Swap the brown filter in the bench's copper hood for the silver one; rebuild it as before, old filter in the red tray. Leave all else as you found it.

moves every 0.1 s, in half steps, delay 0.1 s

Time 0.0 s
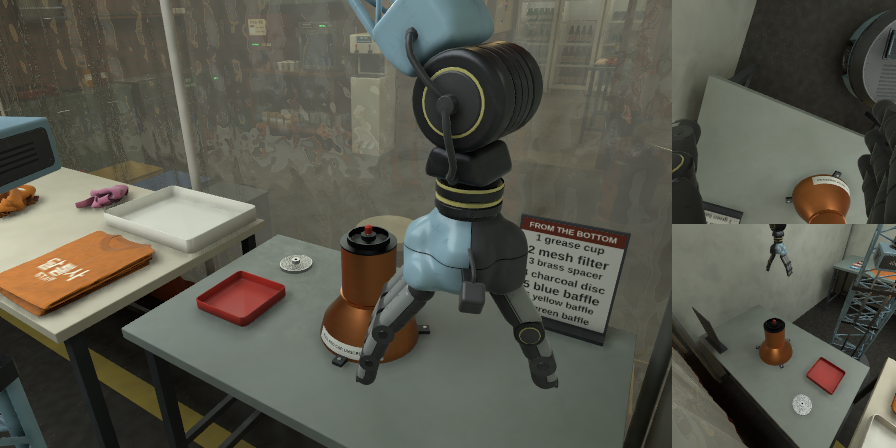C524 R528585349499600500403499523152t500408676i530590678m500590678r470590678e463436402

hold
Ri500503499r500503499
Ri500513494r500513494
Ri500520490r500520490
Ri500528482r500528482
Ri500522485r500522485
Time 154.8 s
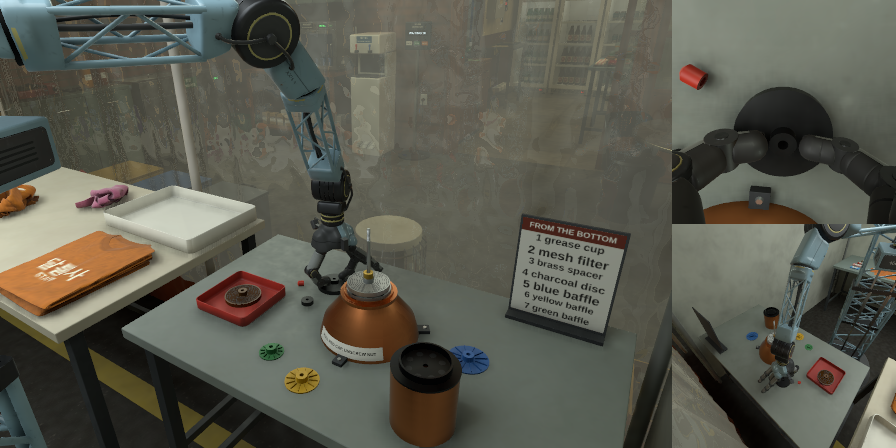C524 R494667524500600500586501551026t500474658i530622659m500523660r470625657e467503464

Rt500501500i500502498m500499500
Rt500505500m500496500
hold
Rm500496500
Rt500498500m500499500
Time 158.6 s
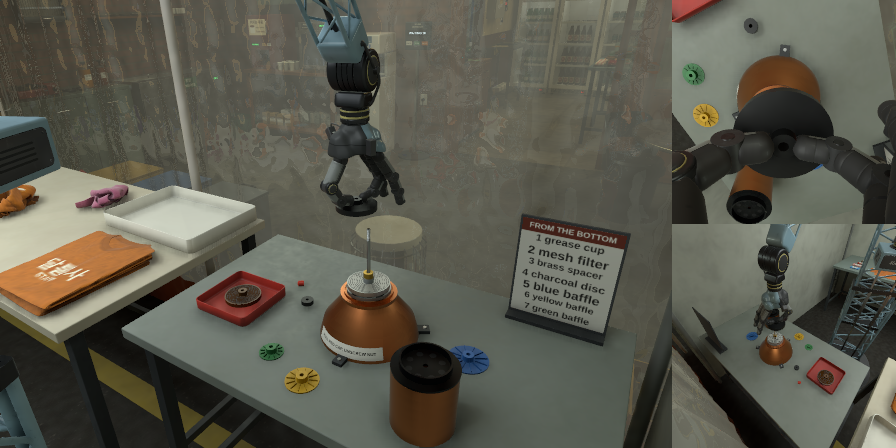C524 R509594485500600500586500551015t500479657i530594677m500518659r470595676e464440421

R522528445e514518469
R513534468e514520488
R505526489e509514501
Re504508505
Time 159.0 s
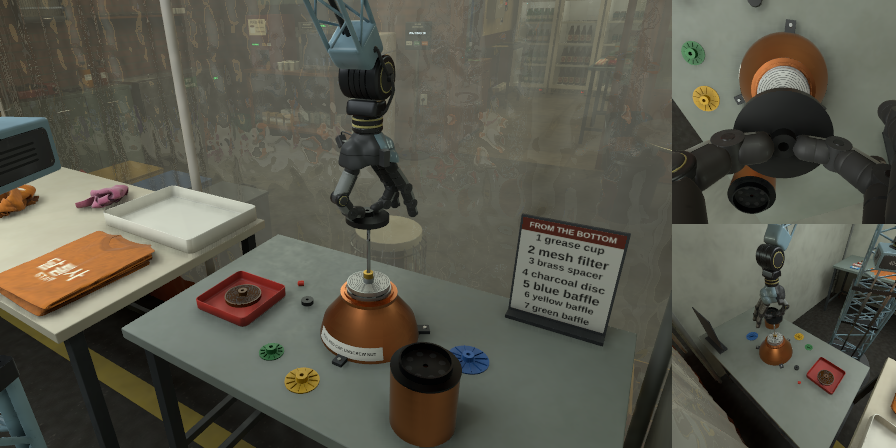C524 R514598474499600500586500551015t500479657i530594677m500518659r470595676e466442413

hold
hold
hold
hold
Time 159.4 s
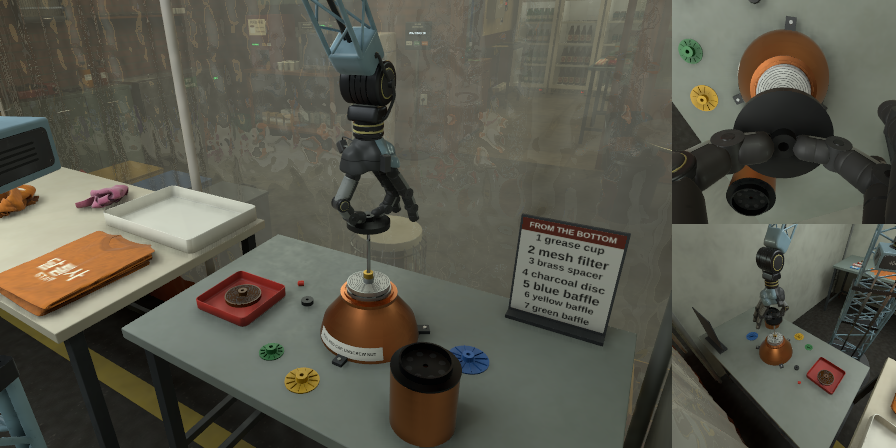C524 R514600474500600500586500551015t500479657i530594677m500518659r470595676e467443414

hold
R500502500
R498504499
R498508499
R498510499
R500510500
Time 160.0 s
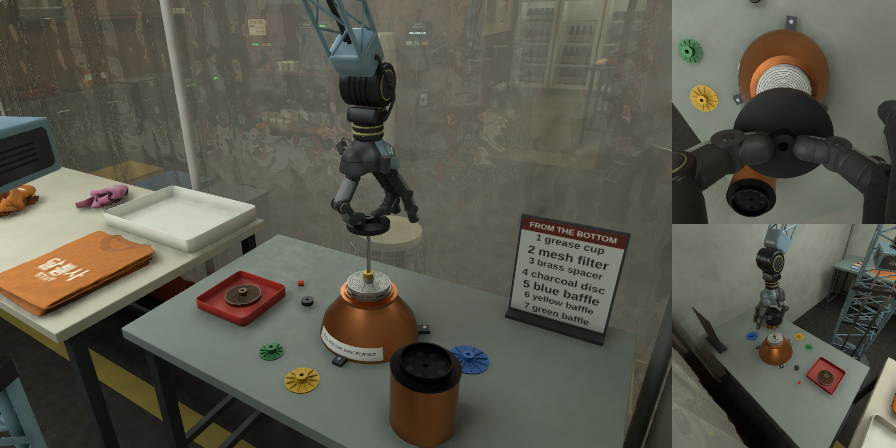C524 R514600474500600500586500551015t500479657i530594677m500518659r470595676e467444414

R499510502
R499510502
R500512500
R500510500
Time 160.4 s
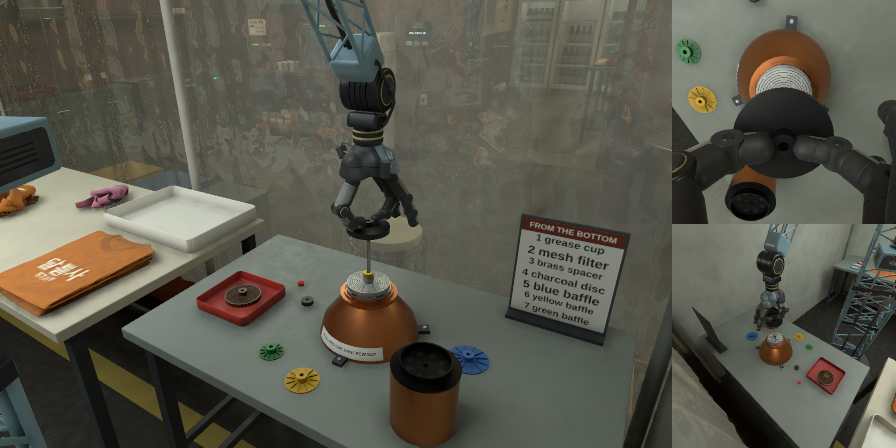C524 R514603474500600500586500551015t500479657i530594677m500518659r470595676e468445415

R500510500
R498510499
R498512499
R498512499
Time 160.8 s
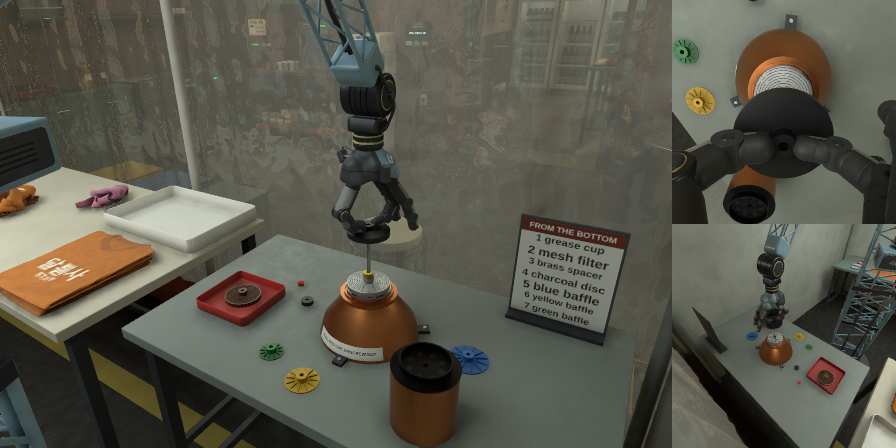C524 R514605474500600500586500551015t500479657i530594677m500518659r470595676e469447416

R500512500
R500510500
R499510502e504508500
R499510502e504508500
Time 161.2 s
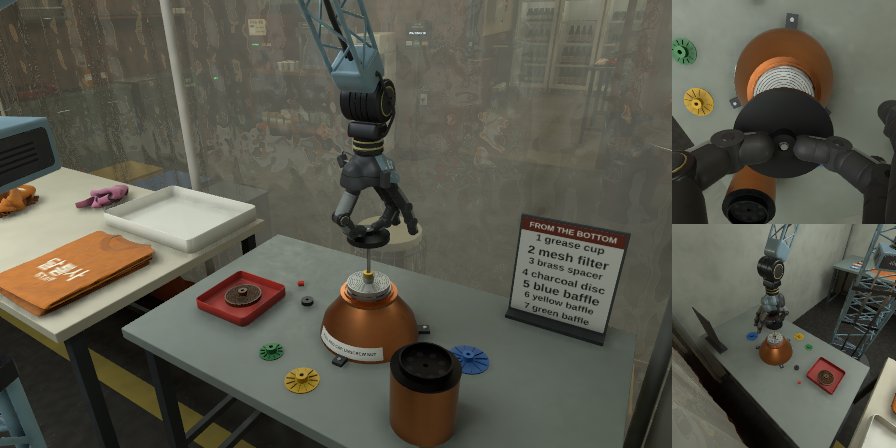C524 R514608474500600500586501551015t500479657i530594677m500518659r470595676e469448416

R500508500e503506499
R500498500
hold
R500500500
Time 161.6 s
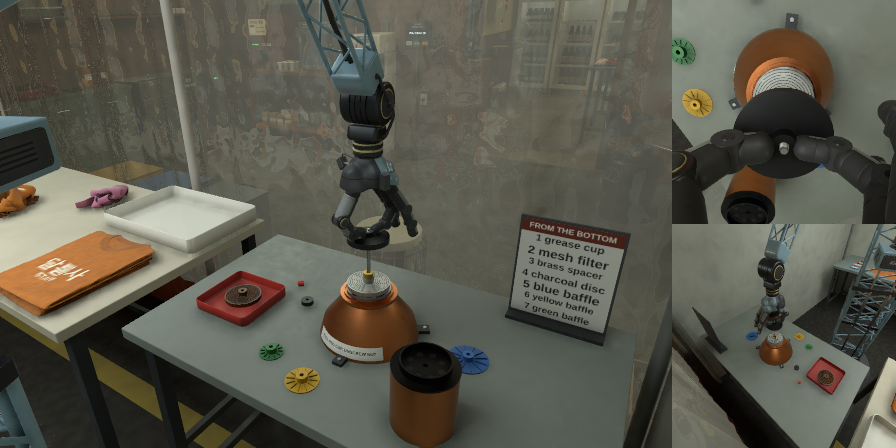C524 R514608474500600500586500551015t500479657i530594677m500518659r470595676e470449416

hold
hold
hold
Rt500513494r500499500
Rt500511495m500480489
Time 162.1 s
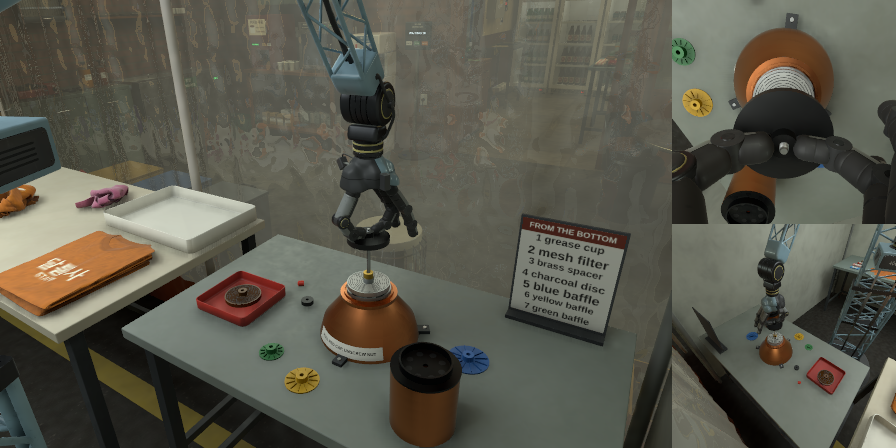C524 R514609474500600500586500551015t500479657i530594677m500518659r470595676e470449416

R499500497t500510496m500482490
R501500498t500509496m500483491
R502500501t500508496m500484491
R499500502m500485492
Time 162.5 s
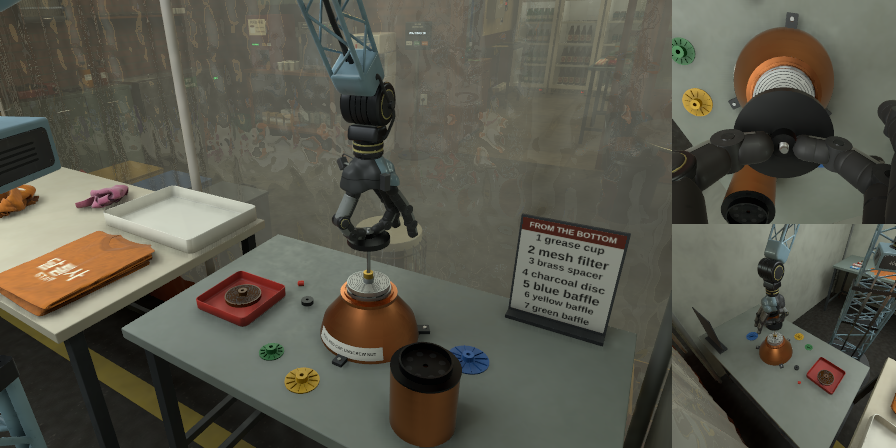C524 R514609474500600500586500551016t500479657i530594677m500518659r470594676e470449416

R496500502t500508496
hold
R500498500m500486493
R500502500
R500504500
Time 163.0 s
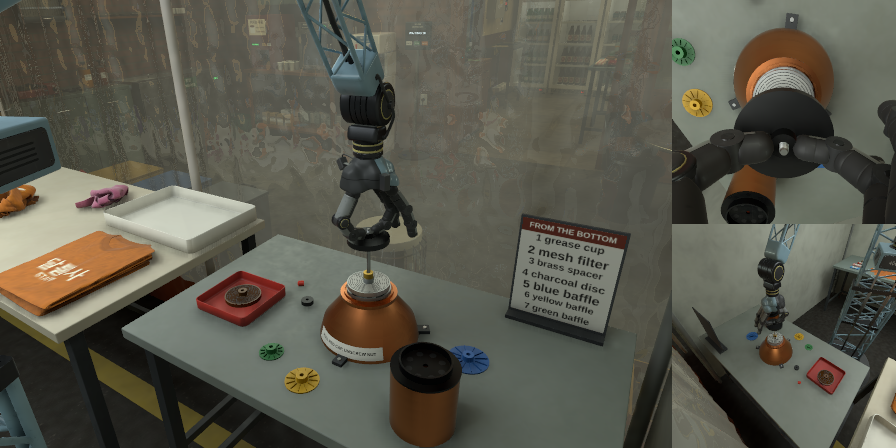C524 R514609474500600500586500551016t500479657i530594677m500518659r470594676e470449417

hold
hold
hold
R498508499
R500520500
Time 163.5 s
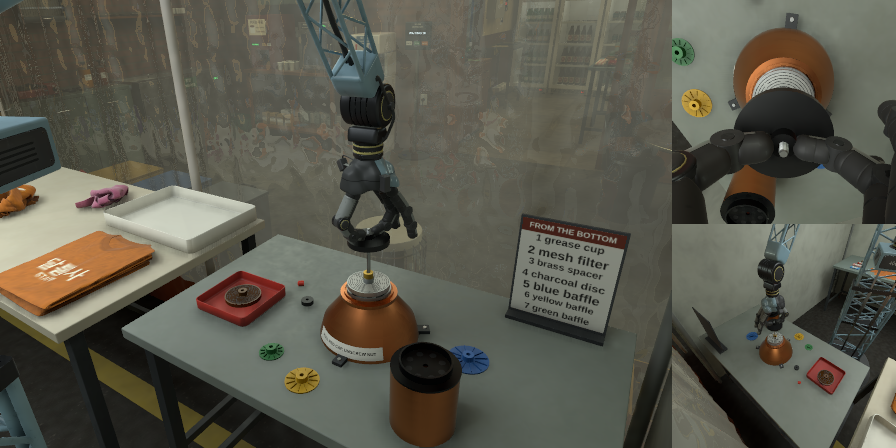C524 R514609474500600500586500551016t500479657i530594677m500518659r470594676e470450417

R500534500
R500544500
R500550500t500507497
R500552500
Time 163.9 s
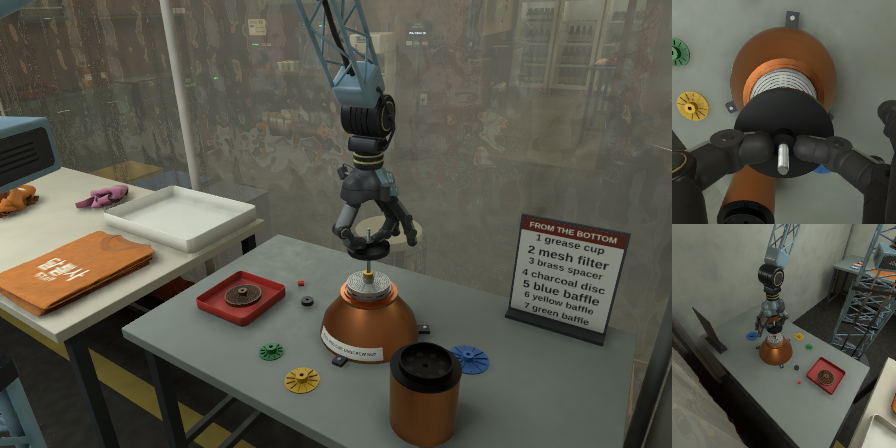C524 R514616474499600500586501551016t500479657i530594677m500518659r470594676e472454419

R499546502
R500540500e511530509
R500528500e507520504
R498520499501500498500t500506497m500490495e505514503
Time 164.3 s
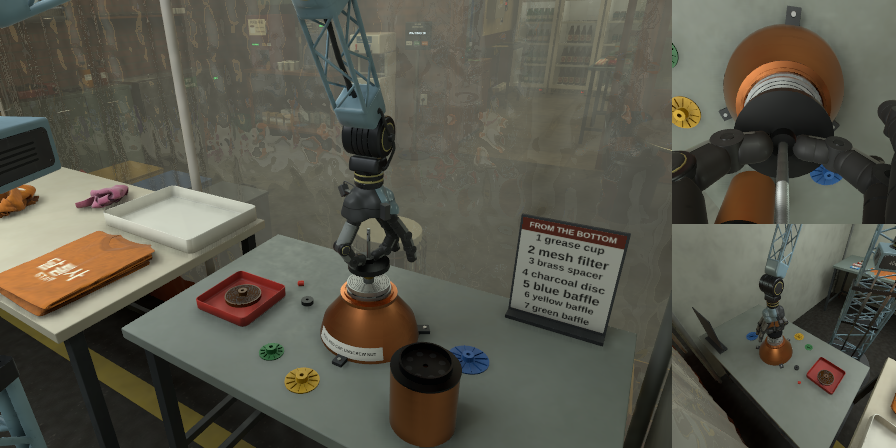C524 R514625474499600500586501551016t500478658i530594677m500518659r470594676e474461421

Rt500502499m500496498
Rt500499500m500500501
Rm500501500
R500500500t500499500
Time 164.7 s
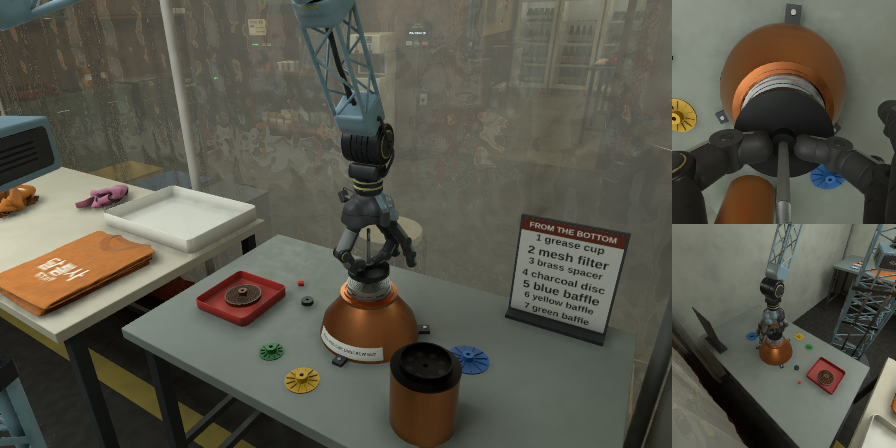C524 R514628474500600500586500551018t500478658i530594677m500519660r470594676e475463422

Rt500499500m500500499
Rt500497500m500502499
Rt500496500m500503499
Rt500496500
Rt500499500i500510495m500502500r500510495
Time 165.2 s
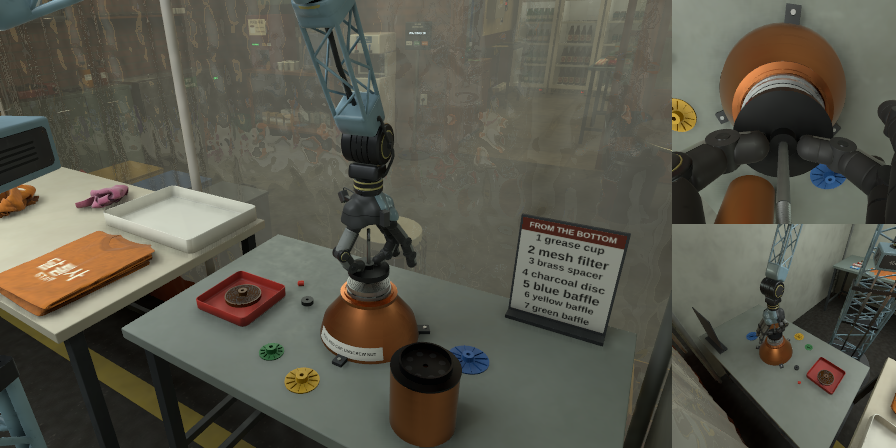C524 R514628474500600500586500551024t500474658i530594677m500522659r470594676e475463422

hold
Ri500516491m500500501r500515491
Ri500516490m500500501r500516490
Ri500516489r500515490
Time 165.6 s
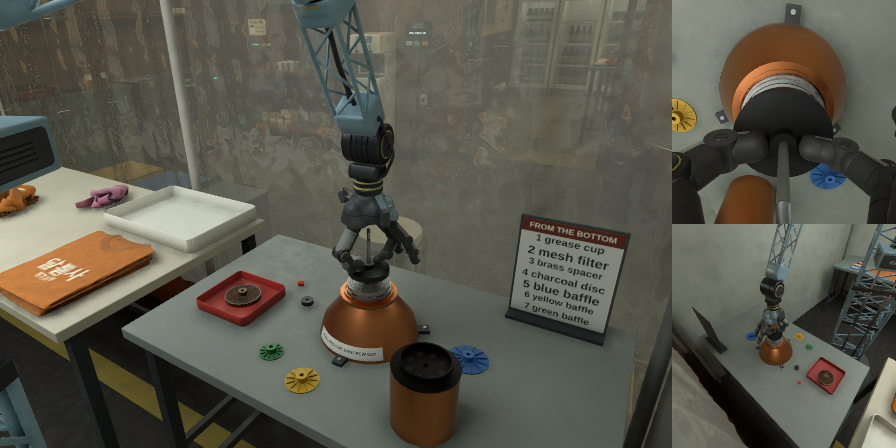C524 R514628474500600500586500551026t500474657i530607670m500523659r470607670e475463422

Ri500513490r500512491
Rr500509493
R500492500i500505495r500506495
R500480500i500503497
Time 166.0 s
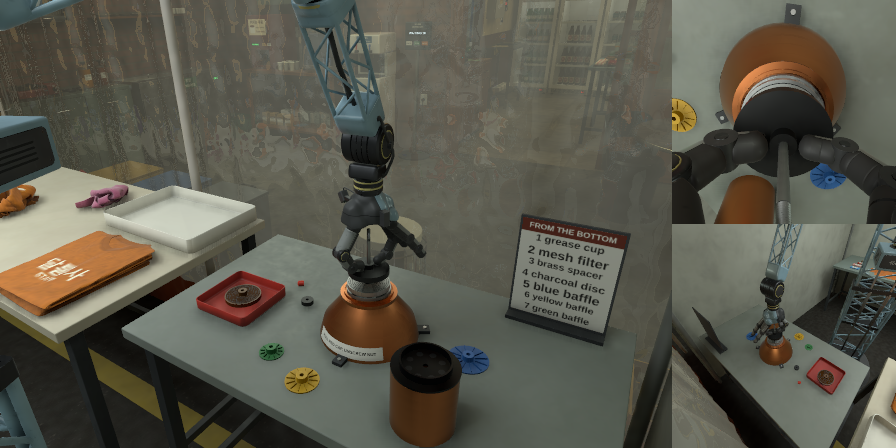C524 R514628474500600500586500551026t500474658i530622659m500523660r470623659e475463422

R500456500r500501499
R498428499
R500404500e474432473
R500392500e470428468
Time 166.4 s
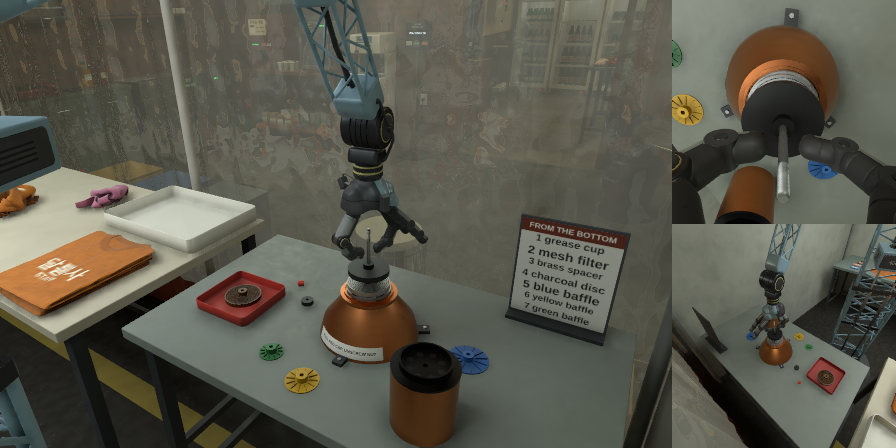C524 R514617474500600500586499551026t500474658i530624657m500523660r470624657e473456420

R501402498e474438470
R508426495e481456474
R521464489e496488479
R539502479e512520480
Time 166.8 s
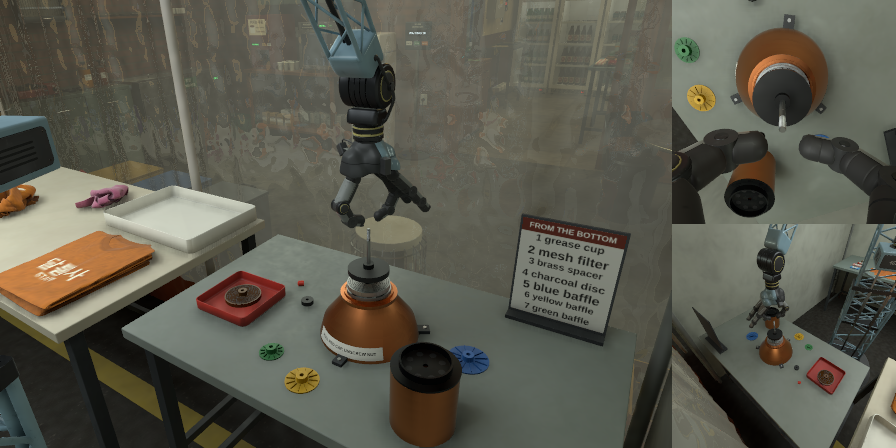C524 R515600473501600500586499551026t500474658i530624657m500523660r470624657e467443414

R556536469e527548479
R571562461e536570480
R577574458e540584477
R577582458e538590481
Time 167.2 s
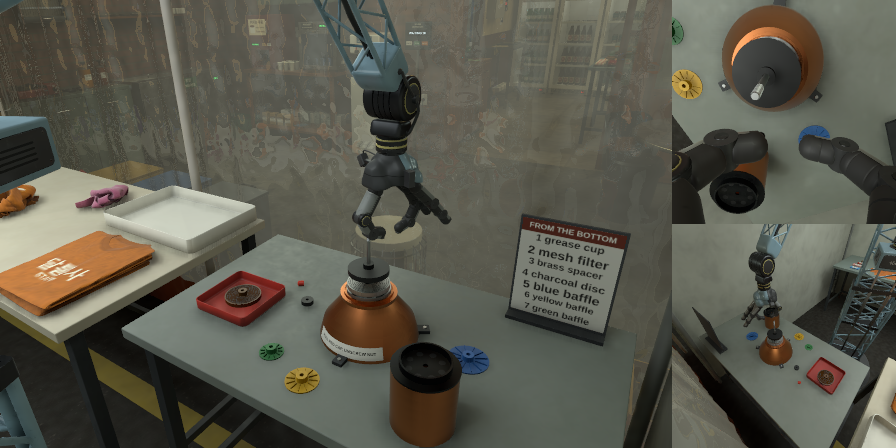C524 R526607467499600500586500551026t500474658i530624657m500523660r470624657e471451410

R574586459e535596484
R572586459e532596486
R572586459e527598486
R572586459e523602488
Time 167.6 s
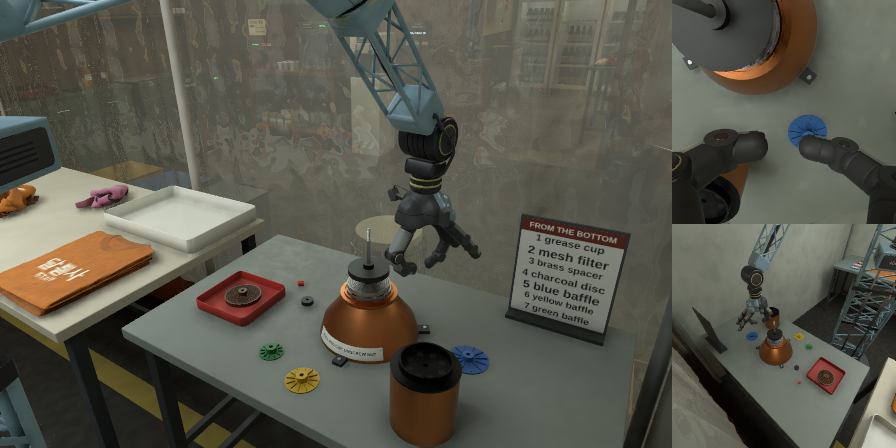C524 R541624459499600500586501551026t500474658i530624657m500523660r470624657e479471406

R572588462e519608493
R572588462e515614495
R570586463e509614501
R564580464
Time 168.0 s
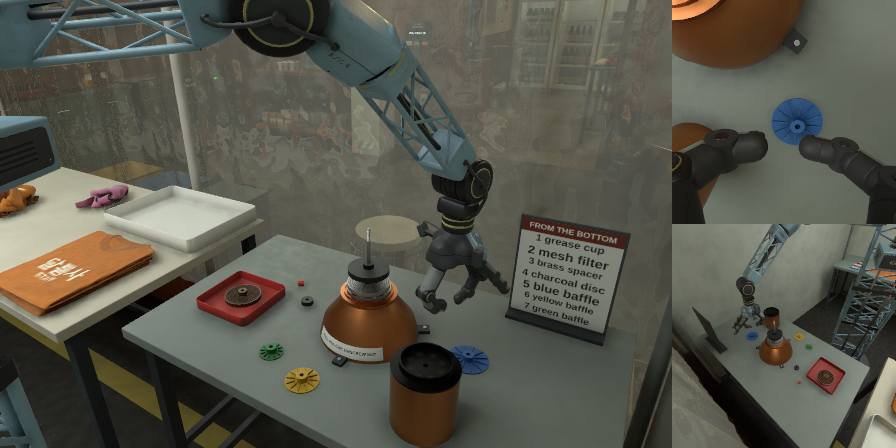C524 R555642451499600500586501551026t500474658i530624657m500523660r470624657e483493404

R551564475
R527550486
R511528497
R502512501
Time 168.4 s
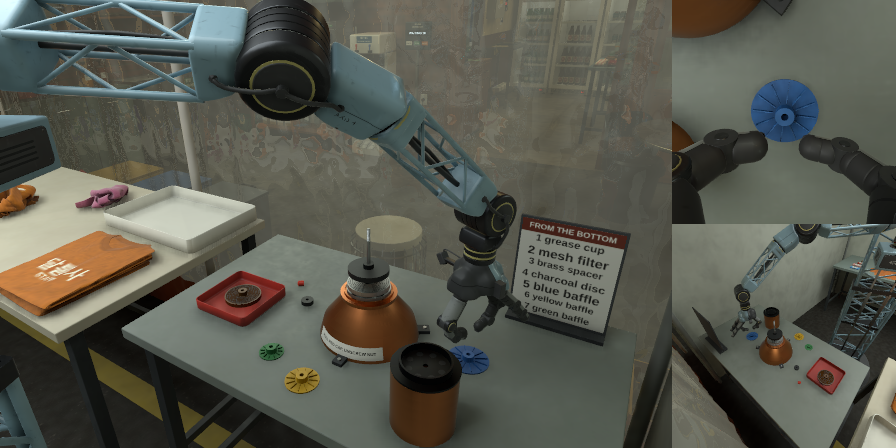C524 R564654446499600500586501551026t500474658i530624657m500523660r470624657e483512406

R502502501499500497500
hold
hold
R499508502
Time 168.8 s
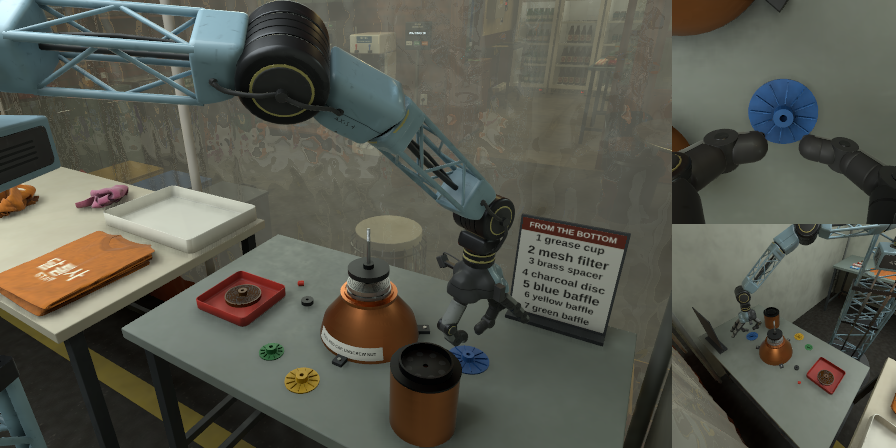C524 R564655446500600500586500551026t500474658i530624657m500523660r470624657e483514406

R499518502
R499540502
R502552501
R500556500e492562509
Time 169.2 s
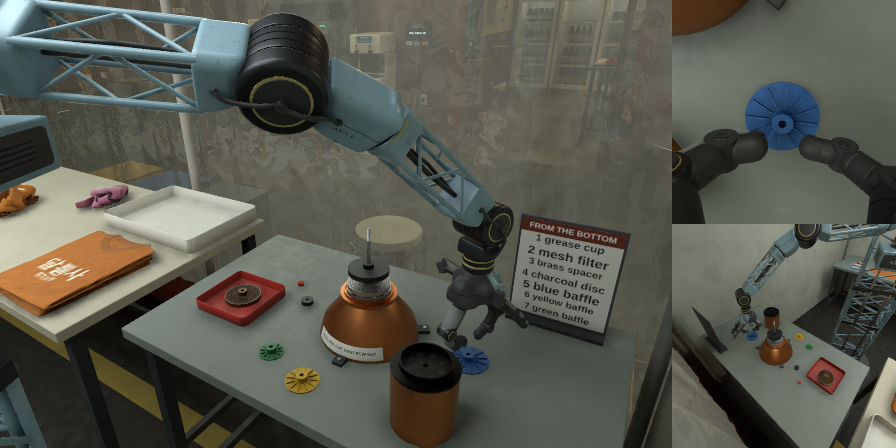C524 R564660447500600500586500551026t500474658i530624657m500523660r470624657e483517407

R500546500
R498534499
R500520500
R499510502
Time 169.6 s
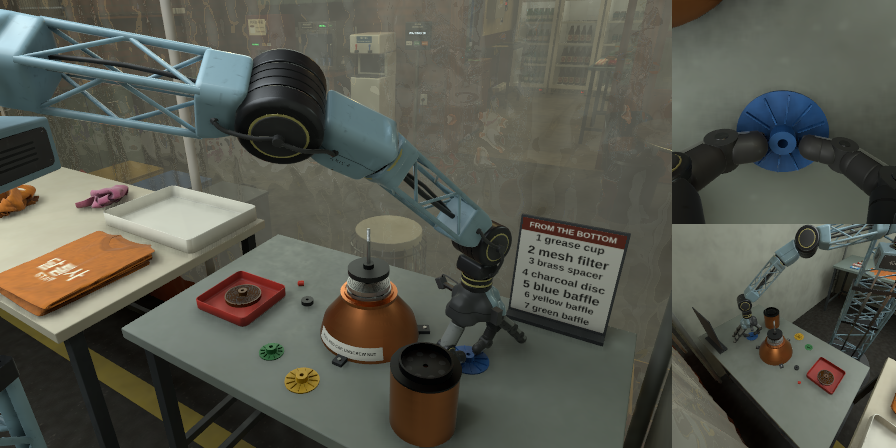C524 R564669447500600500586500551026t500474658i530624657m500523660r470624657e481528409

hold
hold
Rt500502500m500498500
Rt500505500m500495500
hold
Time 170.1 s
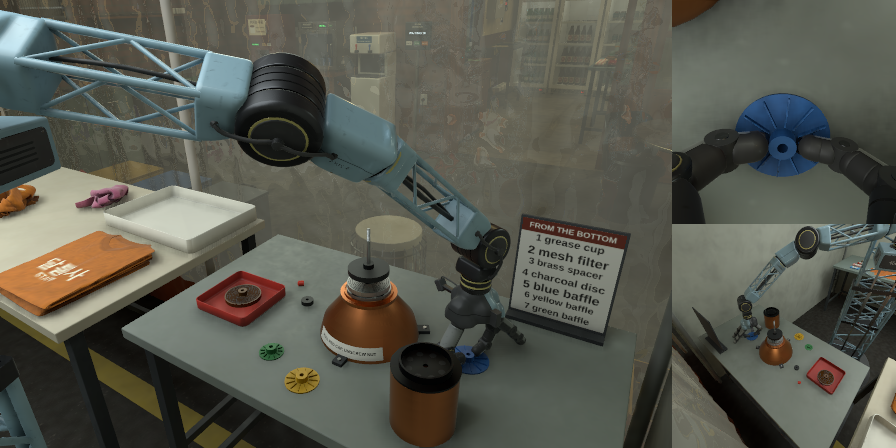C524 R564670447500600500586500551024t500475658i530624657m500522660r470624657e481529410

Rt500504500m500495500
R500500500t500501499m500496498
Rt500506496i500496504m500487493r500495505
Rt500512493i500493506m500479487r500493506
Rt500514492i500493506m500477486r500493506
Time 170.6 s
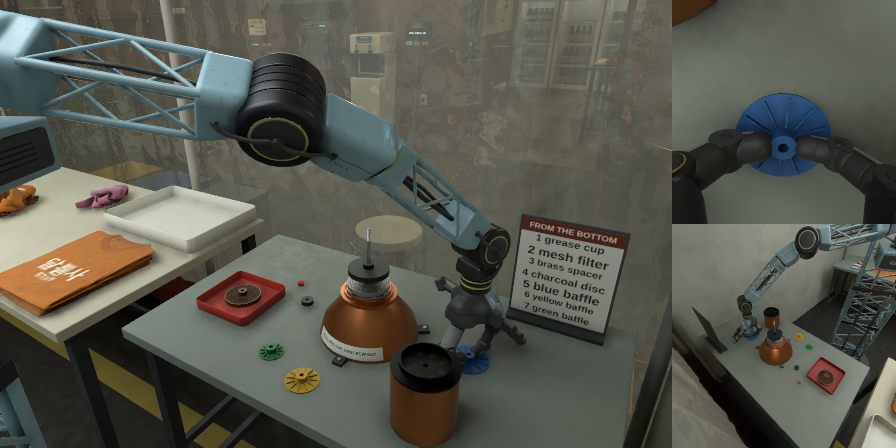C524 R564670447500600500586500551018t500477657i530624657m500519660r470624658e481529410

Rt500515493i500492506m500477487r500492506
Ri500492506r500492506
Ri500492506r500492506
Ri500492505m500476486r500492505
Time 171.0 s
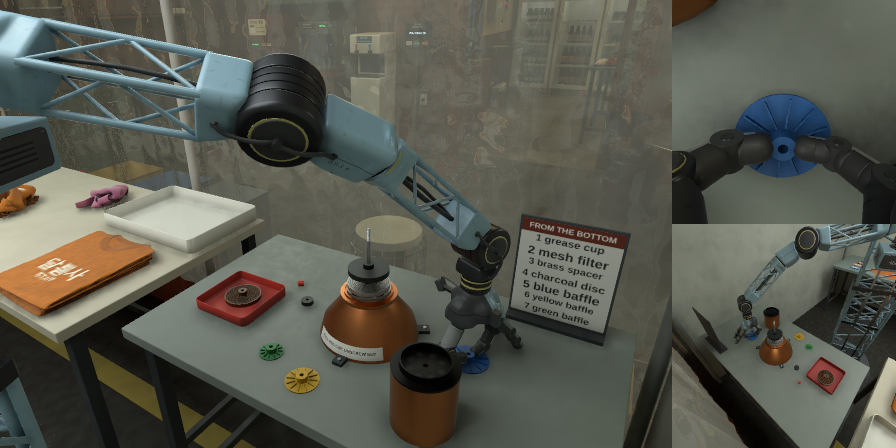C524 R564670447500600500586500551015t500479657i530615665m500518659r470615665e481529410

Ri500492505r500492505
Ri500492505r500492505
R498500499i500492505r500492505
R497494498
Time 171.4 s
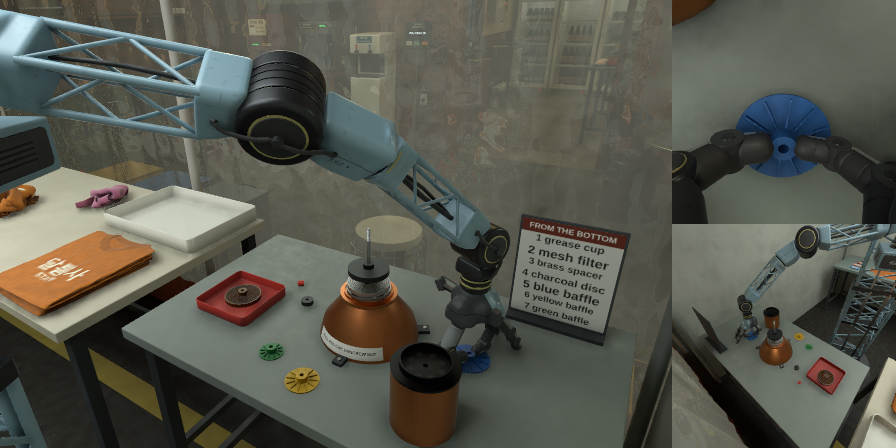C524 R565669447501600501586499551015t500479657i530609668m500518659r470610668e481528409

R497488498i500492505r500492505
R496484500i500492504
R497482501
R500480500i500496502r500498501
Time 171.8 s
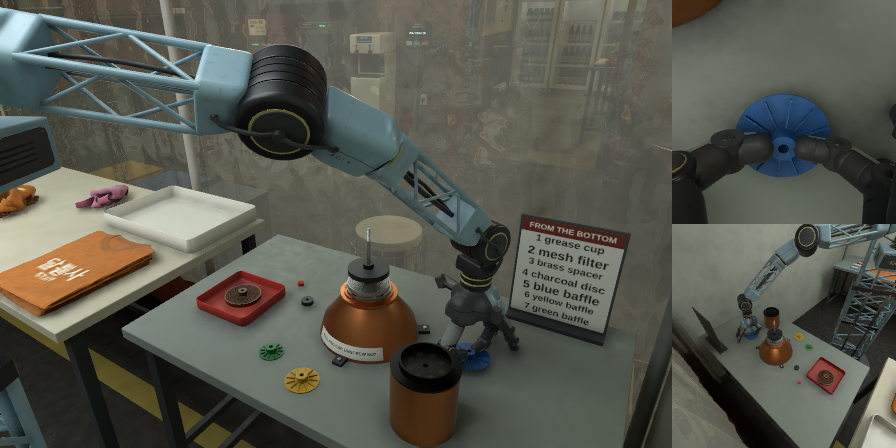C524 R564667447501600500586499551015t500479657i530602673m500518659r470602673e481526409

R497468501i500495502
R490452505
R477430514
R460414523r500499500
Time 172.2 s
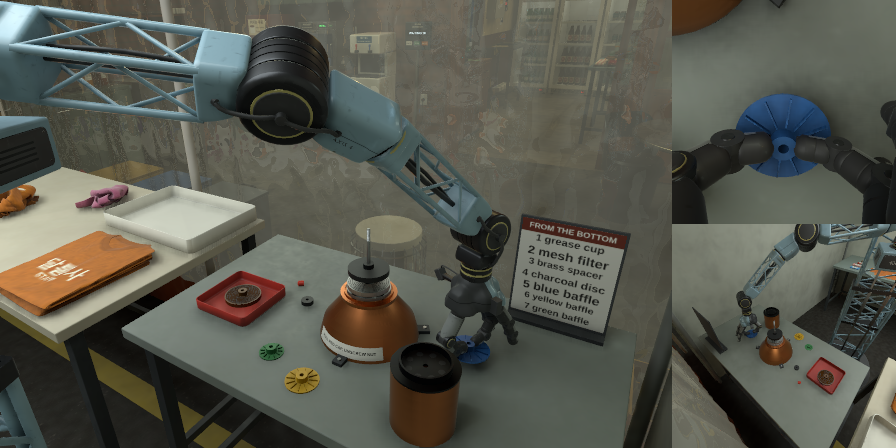C524 R563661447500600500586500551015t500479657i530595676m500518659r470600674e482519408

R450402528e502376485
R445398529r500498501e495376485
R442398530r500497501e492386493
R441398532e486386501
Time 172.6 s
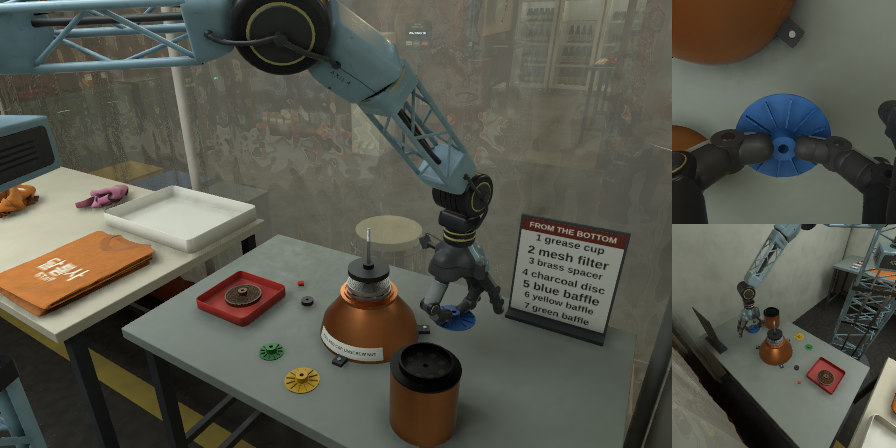C524 R555643452501600500586499551015t500479657i530594676m500518659r470599675e483495405

R441398535e480390502
R443396533r500498501e476394504
R444398531e472400504
R444398531e468402502
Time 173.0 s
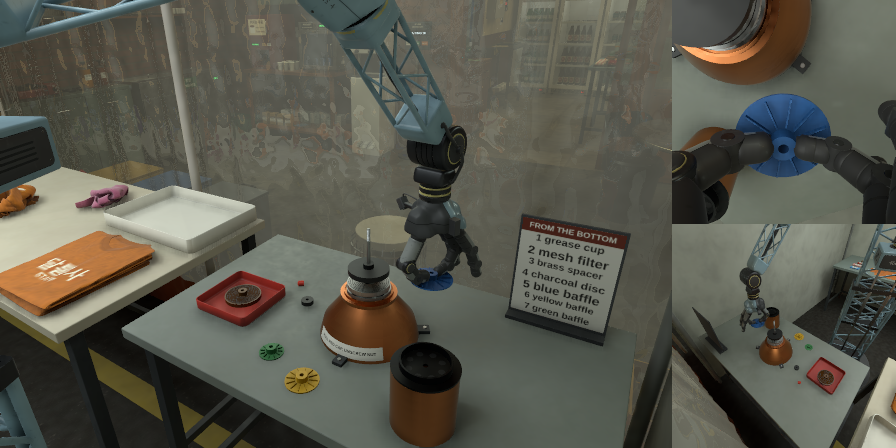C524 R543623458501600500586499551015t500479657i530594676m500518659r470596676e479472406

R443398533e467408501
R443398533
R439414535
R429440539
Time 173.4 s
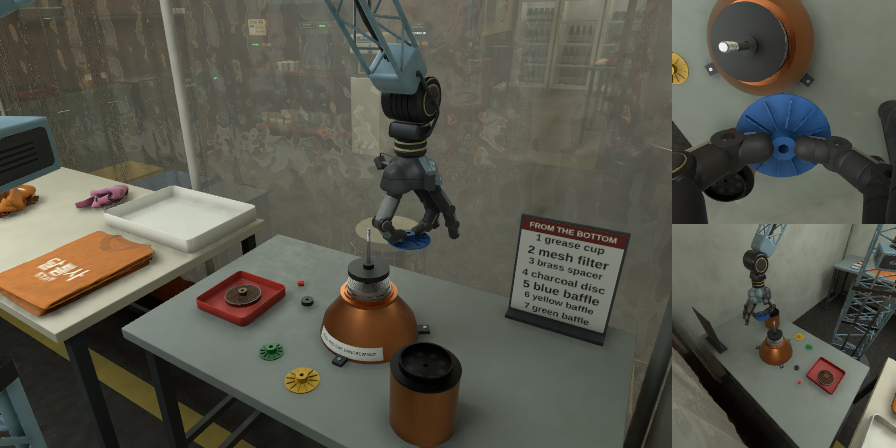C524 R532603464501600500586499551015t500479657i530594676m500518659r470595677e472452407

R426476541
R430508542e487482532
R445528532e499502528
R470532519
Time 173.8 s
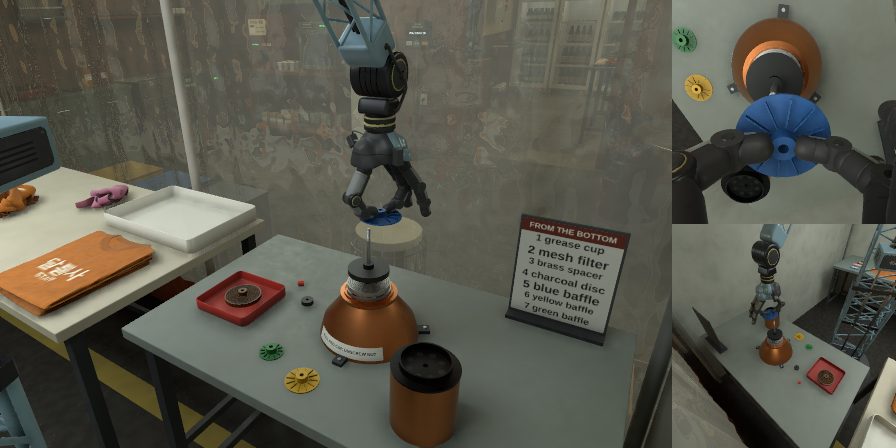C524 R518596472501600500586499551015t500479657i530594676m500518659r470595677e467442412

R487524506
R497514501
hold
hold
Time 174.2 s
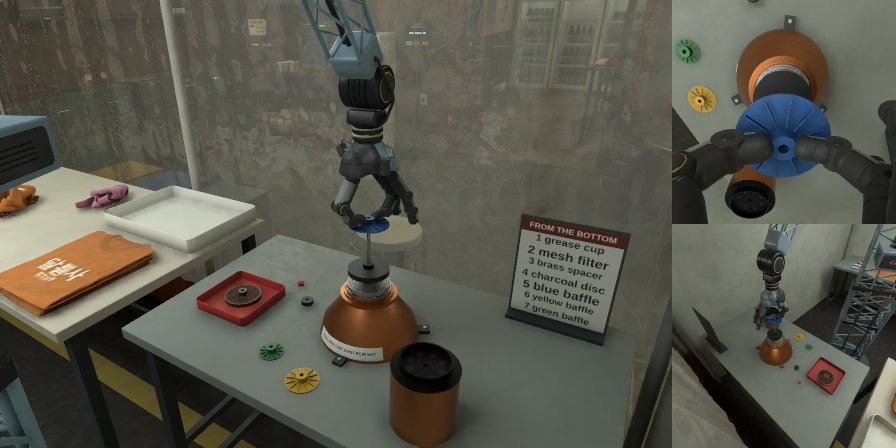C524 R514601474500600500586500551015t500479657i530594676m500518659r470595677e467444415

hold
R497500501
R497504501
R497508501
R499510502
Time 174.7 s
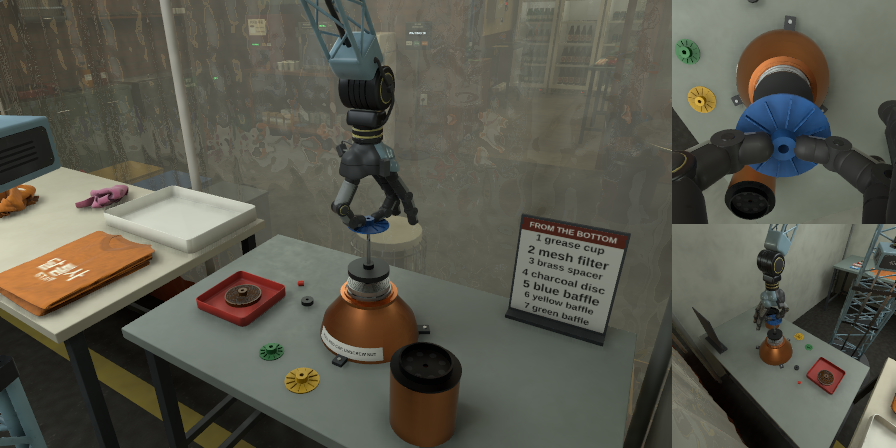C524 R514602474500600500586500551015t500479657i530594676m500518659r470595677e468444415

R500510500
R500510500
R498512499
R498512499
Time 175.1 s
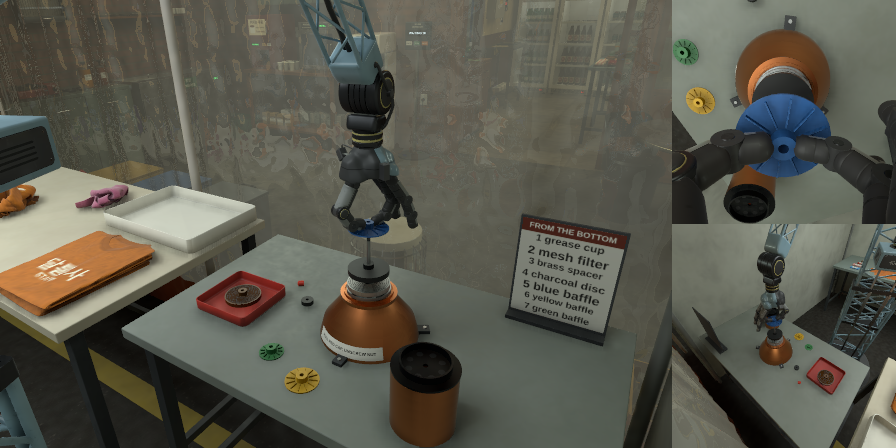C524 R514604474500600500586500551015t500479657i530594676m500518659r470595677e468446416

R500512500
R500510500
R500510500
R498512499
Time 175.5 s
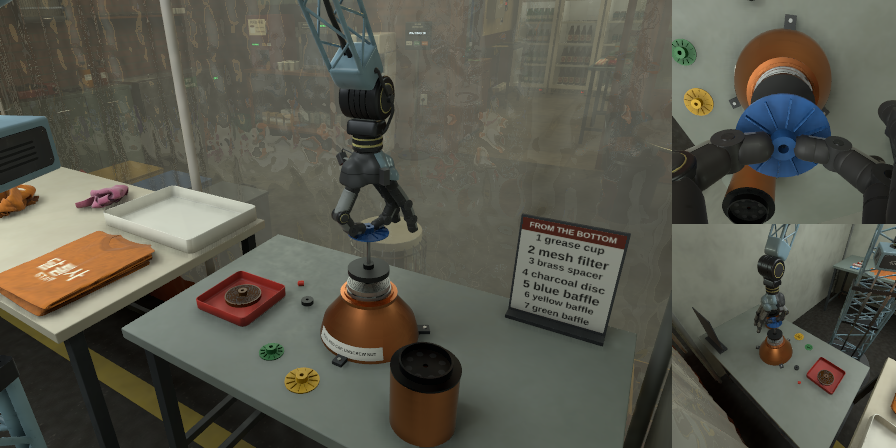C524 R514606474500600500586500551015t500479657i530594676m500518659r470595677e469447417

R499512502
R499510502
R500510500
R498510499
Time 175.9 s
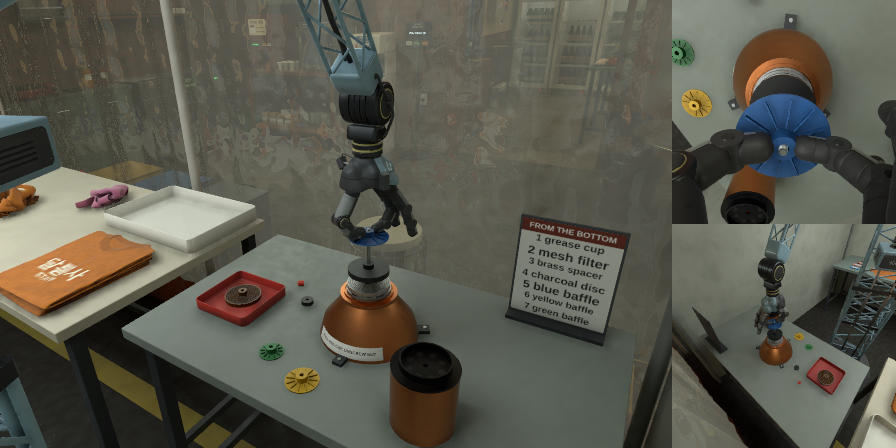C524 R514609474500600500586500551015t500479657i530594676m500518659r470595677e470449417

R498512499
R500510500
R500508500
R500500500
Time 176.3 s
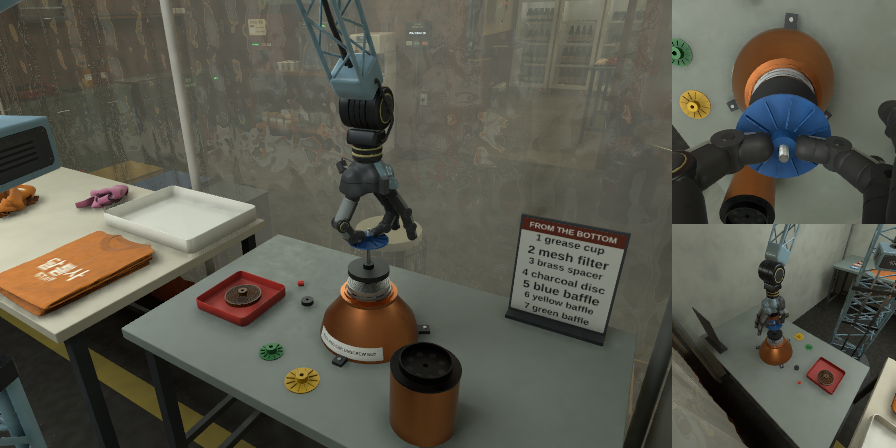C524 R513611474500600500586500551015t500479657i530594676m500518659r470595677e470450418

hold
hold
hold
hold
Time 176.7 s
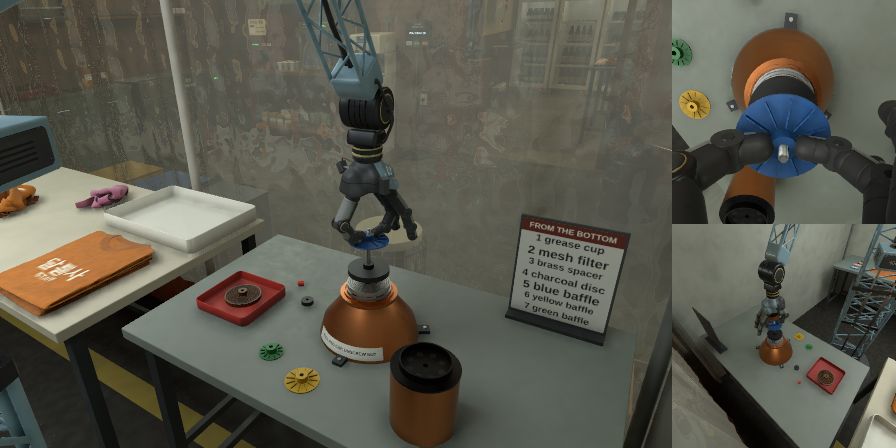C524 R513611474500600500586500551015t500479657i530594676m500518659r470595677e470450418

hold
Rt500512494m500478488
R498500499t500511495m500480489
Rt500510495m500482490
R500500500t500509496m500483491
Rt500508496m500484492
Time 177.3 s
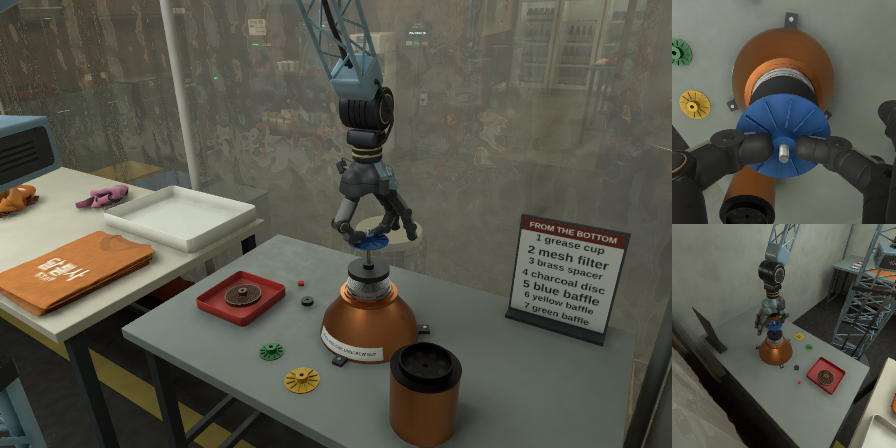C524 R513611474500600500586500551016t500479657i530594676m500518659r470595677e470450418

R499500502
Rm500485492
hold
Rt500508497
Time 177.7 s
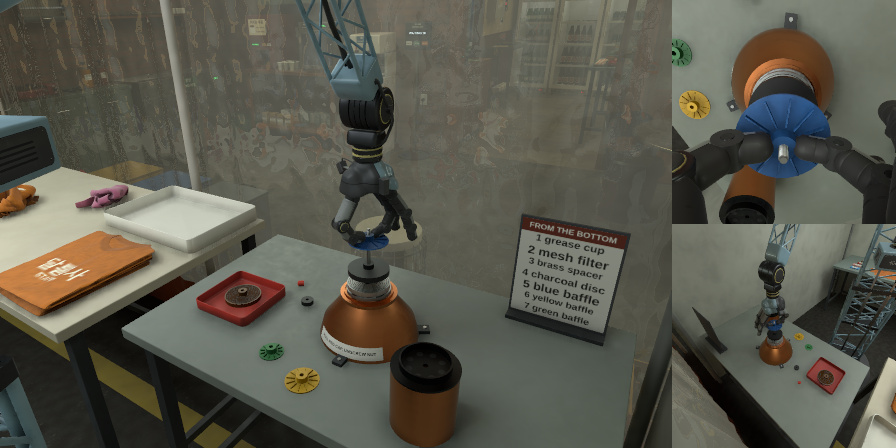C524 R514611474500600500586500551016t500479657i530594676m500518660r470595677e470450418

R500502500m500485493
R500504500
hold
hold
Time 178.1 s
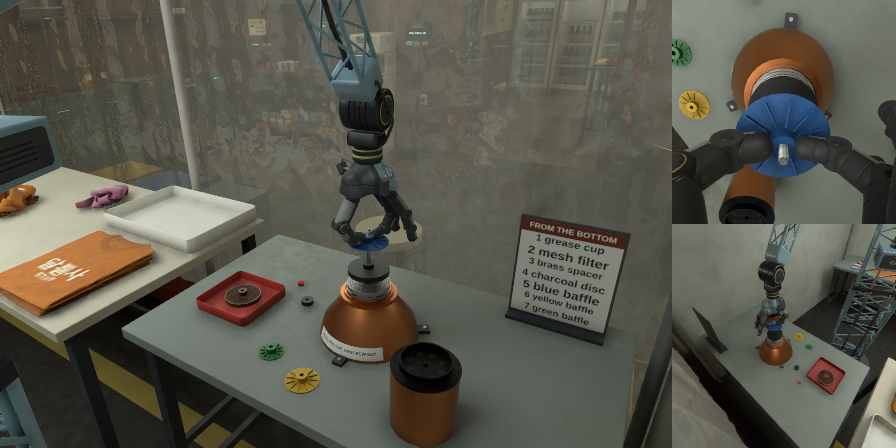C524 R514612474500600500586500551016t500478657i530594676m500518660r470595677e470450418

hold
R500508500
R500518500
R500534500
R499540502t500508496m500486492
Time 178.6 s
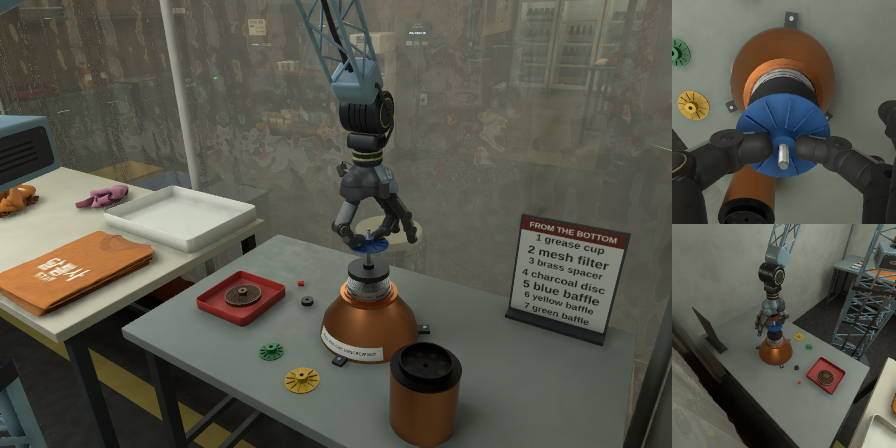C524 R514613474500600500586500551016t500478657i530594676m500518660r470595677e471452419

R497542501
R498538499
R500528500m500486493
R500518500t500506497m500489495
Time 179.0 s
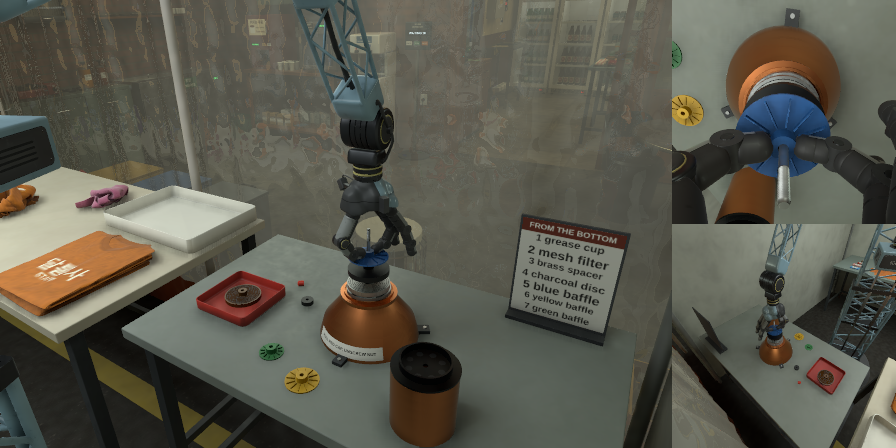C524 R514621474500600500586500551016t500478657i530594676m500518660r470595677e473457421

R500508500t500502499m500496498
Rt500499500m500499500
Rm500501500
Rt500499500
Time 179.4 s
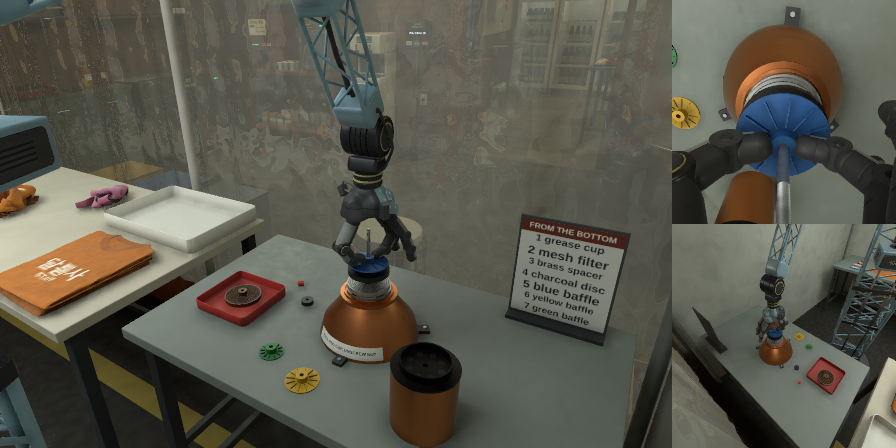C524 R514624474500600500586500551018t500478657i530594676m500519660r470595677e474459422

Rt500499500
Rt500497499m500502499
Rt500496499m500503499
hold
